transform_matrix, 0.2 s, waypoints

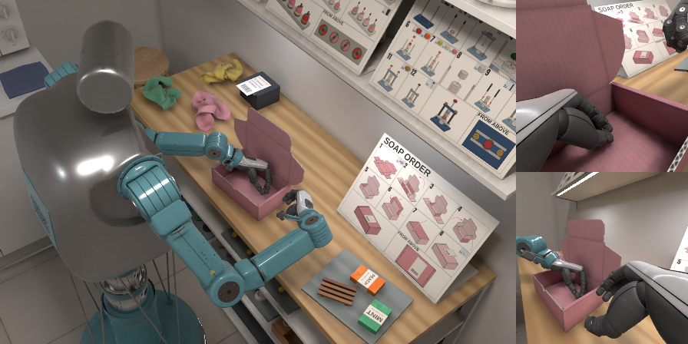R 452 -216 925, -20 65 -74, 85 49 20, 38, tips 15 20 124, 21 74 125, 4 73 125. L 501 -54 823, 0 -48 -88, -98 19 -10, 0, tips 15 -41 125, 21 -53 126, 4 -51 125. Base. Camera -255 -1020 2170, 42 56 -72, 81 -58 2
right matrix: -0.486 0.850 -0.203 0.452 0.586 0.489 0.647 -0.216 0.649 0.195 -0.735 0.925; gripper: 0.038; thumb: 0.015 0.020 0.124; index: 0.021 0.074 0.125; middle: 0.004 0.073 0.125
left matrix: -0.211 -0.977 -0.004 0.501 -0.857 0.187 -0.481 -0.054 0.471 -0.098 -0.877 0.823; gripper: 0.000; thumb: 0.015 -0.041 0.125; index: 0.021 -0.053 0.126; middle: 0.004 -0.051 0.125
base: 0.000 0.000 0.000

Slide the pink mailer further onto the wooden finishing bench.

right matrix: -0.359 0.922 -0.143 0.496 0.633 0.353 0.689 -0.216 0.685 0.157 -0.711 0.930; gripper: 0.039; middle: 0.004 0.074 0.125
left matrix: -0.171 -0.982 -0.079 0.493 -0.865 0.188 -0.465 -0.058 0.472 -0.011 -0.882 0.822; thumb: 0.017 -0.059 0.118; index: 0.020 -0.043 0.121; middle: 0.004 -0.045 0.122
